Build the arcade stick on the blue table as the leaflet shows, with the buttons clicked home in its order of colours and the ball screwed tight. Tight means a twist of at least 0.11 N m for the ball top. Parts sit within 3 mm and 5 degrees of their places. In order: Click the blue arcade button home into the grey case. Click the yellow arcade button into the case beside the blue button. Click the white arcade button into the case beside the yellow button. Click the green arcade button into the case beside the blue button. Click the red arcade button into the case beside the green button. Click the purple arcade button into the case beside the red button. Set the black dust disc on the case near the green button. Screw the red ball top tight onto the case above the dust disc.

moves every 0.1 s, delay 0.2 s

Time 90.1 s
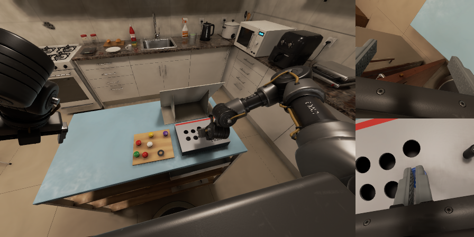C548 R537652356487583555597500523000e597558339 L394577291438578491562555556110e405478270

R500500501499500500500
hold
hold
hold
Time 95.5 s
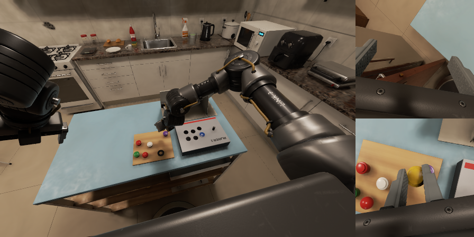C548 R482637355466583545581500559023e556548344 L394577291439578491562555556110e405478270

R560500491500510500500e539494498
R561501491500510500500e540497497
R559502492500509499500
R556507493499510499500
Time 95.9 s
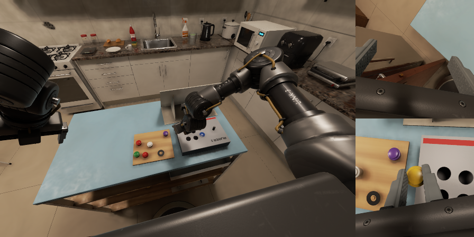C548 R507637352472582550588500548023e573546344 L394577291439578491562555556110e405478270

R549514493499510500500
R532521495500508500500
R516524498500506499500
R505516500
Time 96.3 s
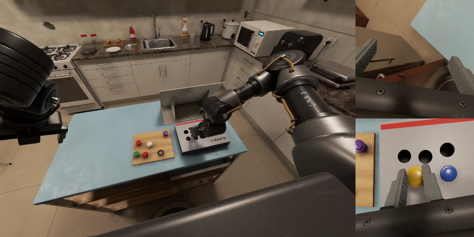C548 R526642349479583552593501537023e586550342 L394577291439578491562555556110e405478270

hold
hold
R500500499
hold
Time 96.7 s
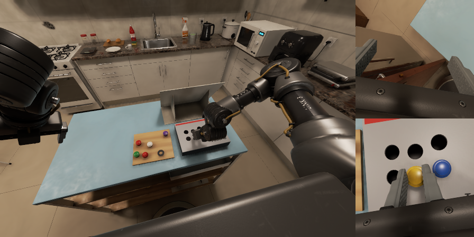C548 R528646349481583553594500534023e586553342 L394577291439578491562555556110e405478270

R500503500
R499506499
R499509499
R499510499
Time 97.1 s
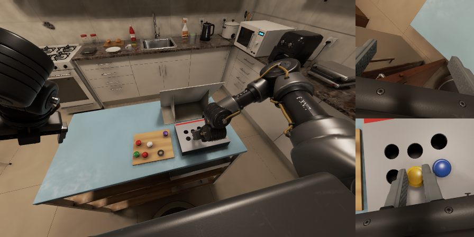C548 R527647349481583552594500534023e586554342 L394577291439578491562555556110e405478270

R500511500
R500513500e503511498
R500514500e504512498
R500514499e504512498
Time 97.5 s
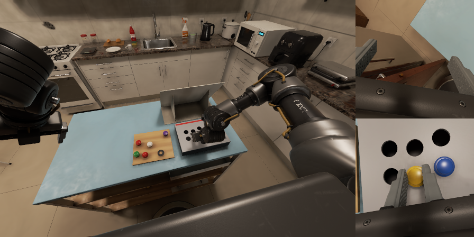C548 R527652349481583553594500534023e587559342 L394577291439578491562555556110e405478270

R500511500
hold
hold
R500510499498500500500
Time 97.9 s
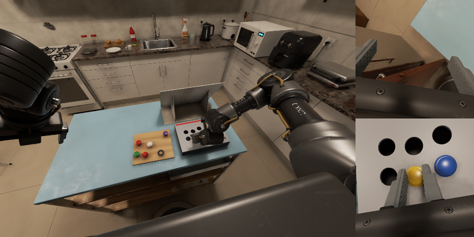C548 R527654350481582554594500534023e588562342 L394578291439578491562555556110e405478272

hold
hold
R500506499
R500502499497500499513
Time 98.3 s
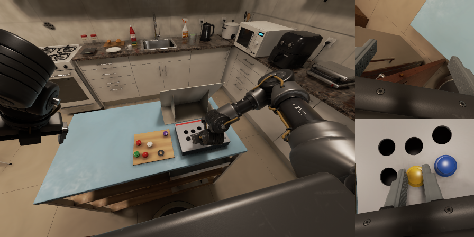C548 R527654350480581555594500534023e588562342 L394578291439578491562555556110e405478271

hold
hold
R500500500500500500500
R500496499
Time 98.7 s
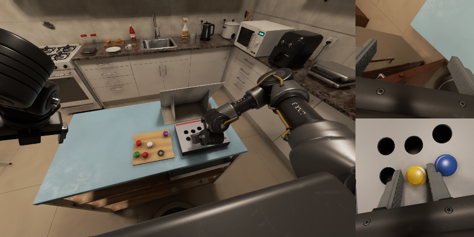C548 R527655349481583553594500534036e587561341 L394577291439578491562555556110e405478270

R498485499
R492474499500499500504
R475473499500496500500
R457479497500492500500e456477508
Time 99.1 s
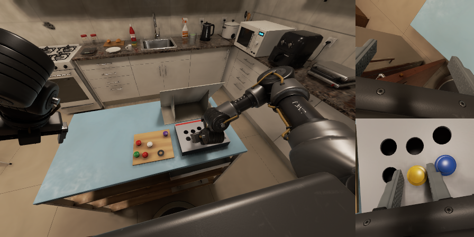C548 R526649349480583553594500534036e584557342 L394577291438578491562555556110e405478270

R445488495500490499500e447487507
R441495494500490499500e449497504 L499500500
R440499494500489500500e454503501 Le500500499
R442500494500489500500e457504499
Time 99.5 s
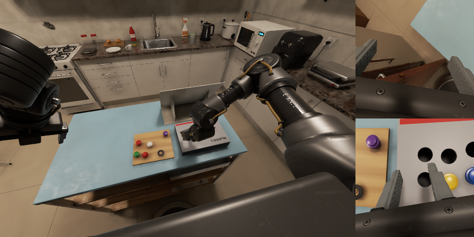C548 R506645347475583550589499546040e566552345 L394579291439578491562555556110e405478272

R442501493499489500500e459504498
R440498494500489501500e461501496
R440500493500489501500e464506494
R441502493500489500500e463507494
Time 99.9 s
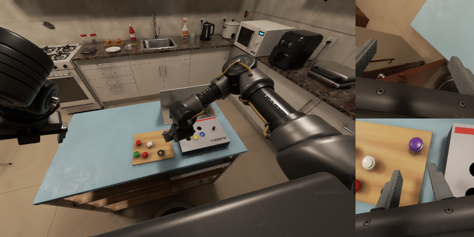C548 R482643344467583545581500559040e548552344 L394577291438578491562555556110e405478270

R446510494500488500500
R454519495500488500500
R471525496500490501500
R487525499500493501500
